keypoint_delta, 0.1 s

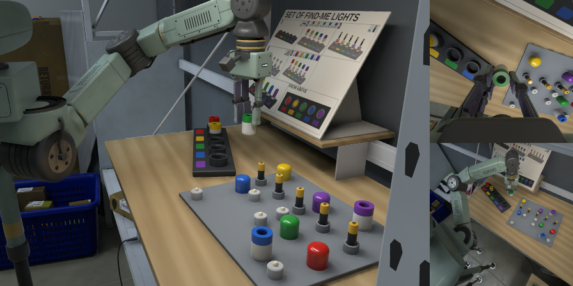R 78 244 888, 0 100 0, 67 0 -75, 30. Base. Camera 376, 0 33 94, 100 1 0

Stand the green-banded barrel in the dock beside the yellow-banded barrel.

R470498547506500493494500507 B500500500
